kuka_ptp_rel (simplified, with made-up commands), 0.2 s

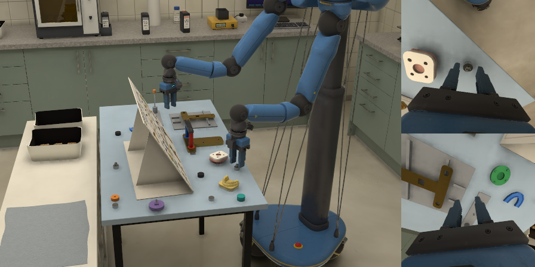R joints 10 30 76 0 -106 60, 600 -308 106, 0 0 -100, 94 34 0, 33. L joints 4 15 87 0 -102 12, 524 244 36, 0 0 -100, -26 96 0, 39. Torso joints 789. Base. Camera 1485 1910 1065, -39 -82 -42, -90 43 0

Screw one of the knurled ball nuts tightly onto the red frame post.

L: PTP_REL {A1 0.00, A2 -0.10, A3 -2.41, A4 0.00, A5 2.51, A6 0.01}
